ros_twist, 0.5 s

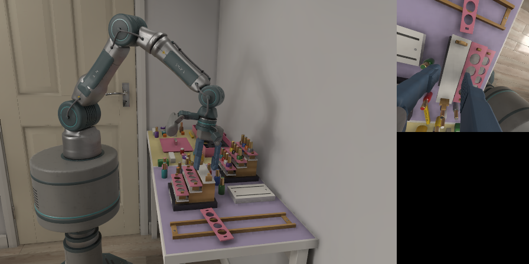R 320 -450 903, -14 5 -99, -92 36 15, 47. Base. Camera -228 -1253 1305, 54 80 -28, 83 -55 3

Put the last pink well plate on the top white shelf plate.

twist: {linear: {x: -0.084, y: -0.197, z: 0.015}, angular: {x: -0.01, y: -0.03, z: 0.13}}
gripper: {position: 0.050}
cmd_vel: {linear: {x: 0.000, y: 0.000}, angular: {z: 0.000}}
